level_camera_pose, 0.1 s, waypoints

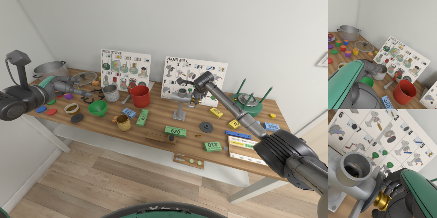R 187 485 543, 5 100 -2, 27 1 96, 39, tips 15 20 124, 21 76 125, 4 73 125, -13 74 122, -27 77 110. L -302 282 386, 58 57 58, 71 1 -71, 96, tips 15 12 123, 21 -106 124, 4 -106 125, -13 -107 122, -28 -104 102. Base. Head 0 46. Camera 649, 0 72 70, 100 0 0
R547621386505600498527501596039t500500500i500500500m500500500r500500500l500500500 L424571347558557558571501429096t500500500i500500500m500500500r500500500l500500500 B500500500 E500500

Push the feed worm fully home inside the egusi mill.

R554621384501600499527501596019t500511500i500488501m500493500r500490500l500490500 L425571346 B501500499 E499499
